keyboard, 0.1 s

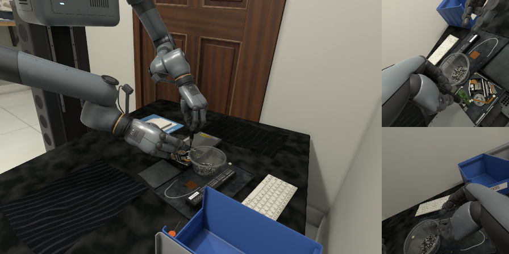R -17 322 556, 72 50 48, 56 -1 -83, 8, tips 16 29 123, 25 64 125, 6 44 75, -13 40 67. L 27 338 712, 5 100 6, -65 -1 76, 8, tips 17 -35 123, 25 -58 124, 6 -59 124, -14 -43 56. Base. Camera 960, 3 44 90, 100 -7 0

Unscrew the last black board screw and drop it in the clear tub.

R> f1 L> d1 w1 e11 x8
